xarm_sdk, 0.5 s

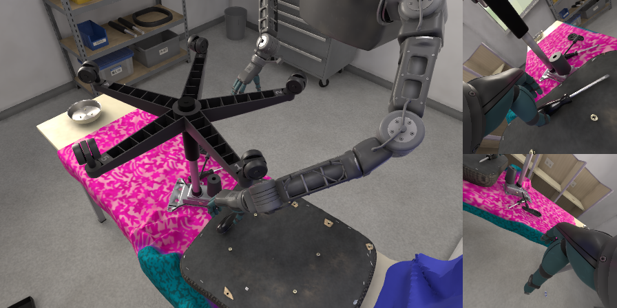R 162 -282 136, 0 0 -100, 100 0 0, 96, tips 15 -12 123, 21 106 124, 4 106 125, -13 107 122. L 590 161 128, 11 -6 -99, -33 94 -10, 50, tips 15 -14 124, 21 -79 125, 4 -79 125, -13 -80 122. Base. Camera 940 666 1023, -41 -57 -71, -81 59 0
right.set_servo_cartesian([161.8, -281.6, 136.2, 179.8, 0.1, 89.8])
right.set_gripper_position(850)
right.move_thumb(15.0, -12.1, 123.0)
right.move_index(21.1, 105.7, 124.2)
right.move_middle(4.0, 106.4, 125.3)
right.move_ring(-12.5, 106.7, 121.6)
left.set_servo_cartesian([590.3, 161.0, 127.6, -174.5, 4.7, -160.2])
left.set_gripper_position(445)
left.move_thumb(14.6, -14.0, 124.4)
left.move_index(21.2, -79.2, 125.5)
left.move_middle(3.8, -79.3, 125.0)
left.move_ring(-12.8, -79.9, 121.8)
base.move(0.0, 0.0, 0.0)

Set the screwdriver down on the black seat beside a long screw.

right.set_servo_cartesian([161.8, -281.6, 136.3, 179.8, 0.1, 89.8])
right.move_thumb(14.9, -12.0, 123.1)
right.move_index(21.1, 105.6, 124.3)
right.move_middle(3.9, 106.3, 125.3)
right.move_ring(-12.6, 106.7, 121.6)
left.set_servo_cartesian([582.8, 163.7, 138.3, -166.5, 0.2, -158.4])
left.set_gripper_position(447)
left.move_thumb(14.5, -14.2, 124.4)
left.move_index(21.1, -79.8, 125.4)
left.move_middle(3.8, -79.1, 125.0)
left.move_ring(-12.7, -80.1, 121.9)
base.move(0.1, -0.1, 0.0)
